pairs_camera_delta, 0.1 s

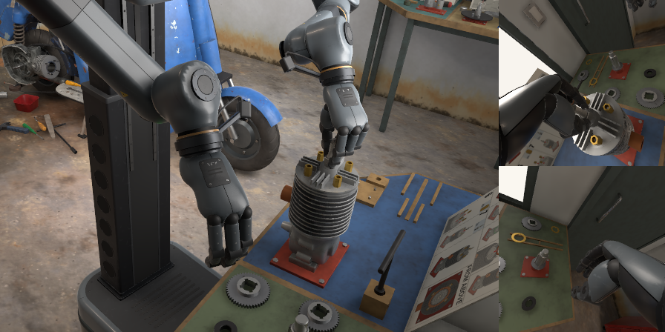R -36 111 724, -9 82 56, 48 53 -70, 28, tips 17 24 124, 26 69 125, 6 69 125, -15 69 121. L 158 -17 959, -9 83 55, -39 -54 75, 6, tips 15 -29 123, 25 -59 125, 6 -45 64, -14 -43 57. Base. Camera 755, 9 -83 -55

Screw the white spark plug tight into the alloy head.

R: position x=+0 y=+0 z=+0 grip=-1 thumb thumb_x=+0 thumb_y=+0 thumb_z=+0 index index_x=+0 index_y=+0 index_z=-1 middle middle_x=+0 middle_y=+0 middle_z=+0 ring ring_x=+0 ring_y=+0 ring_z=+0 | L: position x=+0 y=+0 z=+0 rotation rx=-1.3 ry=+10.3 rz=+6.9 grip=-6 thumb thumb_x=+6 thumb_y=-28 thumb_z=-11 index index_x=-2 index_y=+29 index_z=-15 middle middle_x=+0 middle_y=+0 middle_z=+0 ring ring_x=+0 ring_y=+1 ring_z=+1 | base forward=+0 left=+0 turn_left=+0.0
